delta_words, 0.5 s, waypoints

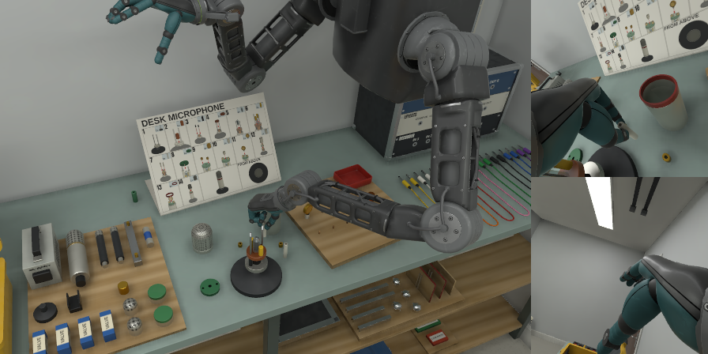R -251 380 926, -57 57 -59, -59 -79 -19, 96, tips 15 -12 123, 21 106 124, 4 106 125, -13 107 122. L 12 914 946, -4 100 3, 88 5 -47, 0, tips 15 -36 124, 16 -57 126, 6 -44 67, -10 -41 60. Base. Camera 1009, 1 62 78, 100 -2 0

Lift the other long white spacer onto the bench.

Rt500500500 L down 33 away 2 ccw 2t501495499i501505499m500500498r500499498 B500500500
